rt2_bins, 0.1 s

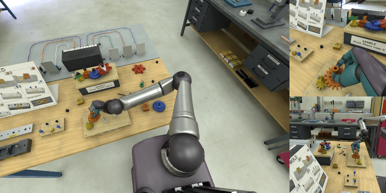R 393 398 112, -20 57 -79, 94 33 0, 4, tips 16 34 124, 16 61 125, 7 45 63, -10 43 56, -22 42 51. Base. Camera 11 143 836, 53 -9 -85, -17 -99 0

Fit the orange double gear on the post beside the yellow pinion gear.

0 128 128 126 128 128 128 255 128 128 128 128 128 128 128 128 128 128 128 128 128 128 128 128 128 128
